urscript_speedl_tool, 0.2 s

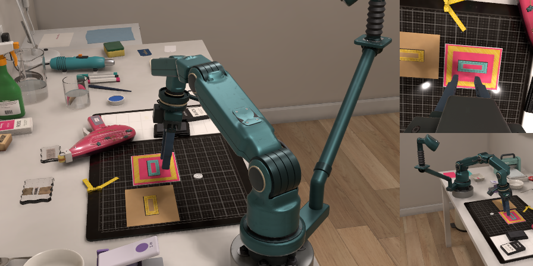R -102 646 1146, -18 98 -2, -13 0 99, 36. Camera 1442, -1 45 89, 100 3 0

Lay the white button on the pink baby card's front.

speedl(in_tool([-0.116, -0.079, -0.026, 0.00, 0.00, 0.00]), a=5)
rq_move(140)
